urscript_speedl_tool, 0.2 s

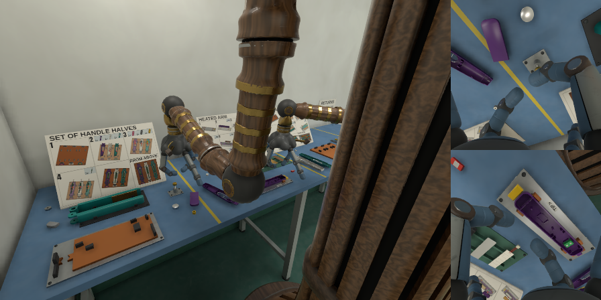R 263 454 884, -2 100 2, -85 0 -53, 40, tips 0 -36 169, 146 0 158, 0 23 163, -146 0 158. L -190 430 757, 1 100 0, -72 0 -69, 18, tips 0 19 163, 146 0 157, 0 -19 163, -142 0 161. Base. Camera 1339, 1 39 92, 100 -2 0

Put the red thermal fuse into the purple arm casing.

speedl(in_tool([-0.032, -0.236, 0.002, 0.01, -0.06, 0.04]), a=5) # right
rq_move(204) # right
set_thumb([0.000, 0.015, -0.015]) # right
set_index([0.000, 0.000, 0.000]) # right
set_middle([0.000, 0.000, 0.000]) # right
set_ring([0.000, 0.000, 0.000]) # right
speedl(in_tool([0.000, 0.000, 0.000, 0.00, 0.00, 0.00]), a=5) # left
rq_move(231) # left
set_thumb([0.000, 0.000, 0.000]) # left
set_index([0.000, 0.000, 0.000]) # left
set_middle([0.000, 0.000, 0.000]) # left
set_ring([0.000, 0.000, 0.000]) # left
set_base([0.000, 0.000, 0.00])
